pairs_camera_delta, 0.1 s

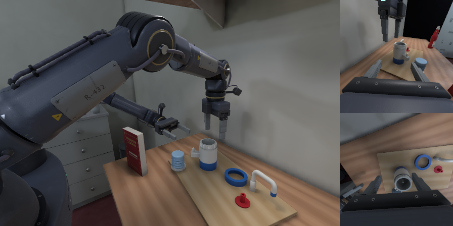R 170 68 598, 5 96 28, 31 26 -92, 86. L 50 93 699, 69 32 -65, -72 24 -65, 82. Base. Camera 387, -5 -96 -29

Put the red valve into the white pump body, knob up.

R: position x=-1 y=+0 z=-1 rotation rx=-0.1 ry=+0.0 rz=+0.0 | L: position x=+0 y=+0 z=+0 | base forward=+0 left=+0 turn_left=+0.0
